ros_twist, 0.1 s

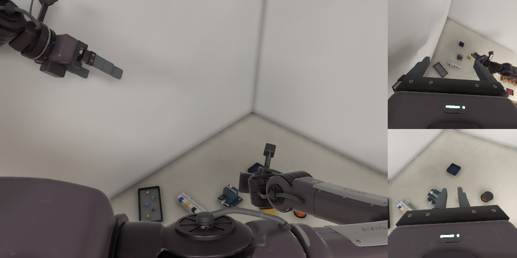R 533 -413 131, 75 -17 -64, -22 -98 0, 26. L 549 -33 466, 45 -58 -68, -60 -76 26, 110. Camera -83 -211 763, 81 -3 -59, -5 -100 -2

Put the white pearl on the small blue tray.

right_twist: {linear: {x: 0.031, y: 0.057, z: -0.029}, angular: {x: 0.00, y: 0.00, z: 0.00}}
right_gripper: {position: 0.026}
left_twist: {linear: {x: 0.000, y: 0.000, z: 0.000}, angular: {x: 0.00, y: 0.00, z: 0.00}}
left_gripper: {position: 0.110}
